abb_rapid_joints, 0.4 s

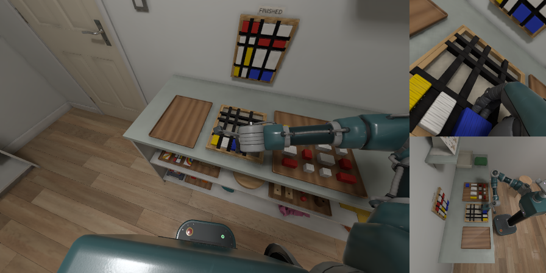R joints 96 45 -119 129 40 -76 109, 461 -100 45, 0 2 -100, 98 -19 -1, 50, tips 14 13 124, 24 79 125, 6 79 125, -10 42 56, -22 42 51. Torso joints 643. Base. Camera 125 6 555, 58 7 -81, 12 -99 0
MoveAbsJ [96.3,44.6,-118.6,129.3,39.9,-76.1,109.1], vmax, fine, tool0;
g_MoveTo 50.5;
Set_thumb [13.6,13.2,124.2];
Set_index [23.8,78.7,125.5];
Set_middle [5.9,78.6,125.0];
Set_ring [-10.0,42.4,55.8];
Set_little [-22.0,42.2,50.9];
Set_torso [643.3];
Set_base [0.0,0.0,0.0];

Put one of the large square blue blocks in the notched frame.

MoveAbsJ [96.5,44.7,-118.5,129.0,40.6,-75.9,108.6], vmax, fine, tool0;
g_MoveTo 58.2;
Set_thumb [13.6,9.4,124.2];
Set_index [23.6,83.2,125.3];
Set_middle [5.9,82.8,124.7];
Set_ring [-10.5,41.9,56.4];
Set_little [-21.7,42.2,50.7];
